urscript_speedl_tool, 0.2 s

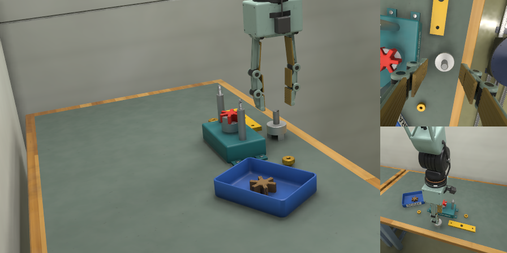R 172 402 1223, -1 100 -1, 95 1 30, 68. Camera 510, -3 35 94, 100 10 0

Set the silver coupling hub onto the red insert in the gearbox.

speedl(in_tool([0.002, 0.007, 0.015, 0.00, 0.00, 0.00]), a=5)
rq_move(157)
